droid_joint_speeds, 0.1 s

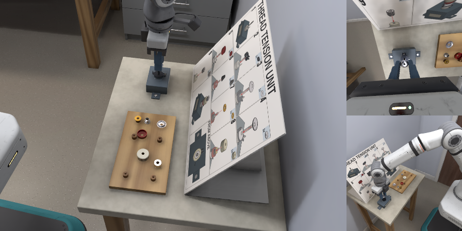R joints -46 35 88 0 57 40, 474 424 82, 0 1 -100, 10 -99 -1, 23. Torso joints 453. Camera 630 -259 718, -10 62 -78, 98 21 5

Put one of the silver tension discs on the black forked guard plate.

[0.00, 0.01, 0.03, 0.00, -0.04, 0.00, 0.86, 0.000]
